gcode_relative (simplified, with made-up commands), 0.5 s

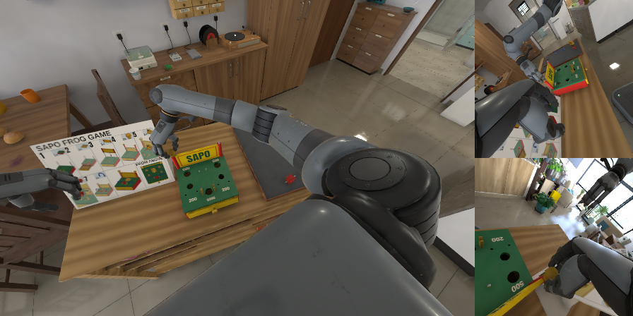R 613 -43 1055, 1 0 -100, -27 96 0, 23, tips 16 25 124, 25 65 125, 6 63 125, -13 41 66. L 515 257 1157, -2 -1 -100, -17 98 0, 35, tips 17 -21 123, 26 -72 125, 6 -73 124, -15 -73 121. Base. Head -33 54. Camera 112 -38 1596, 49 -32 -81, -55 -84 0

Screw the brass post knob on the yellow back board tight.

T1 G91 G1 X0.1 Y1.0 Z-0.8 A0.2 B0.8 C-54.8 S6.1
T1 M100 (thumb) 1.0 5.4 -2.1
T1 M100 (index) -0.9 -4.9 -1.3
T1 M100 (middle) 0.0 -4.5 -1.2
T1 M100 (ring) 0.0 0.1 -4.4
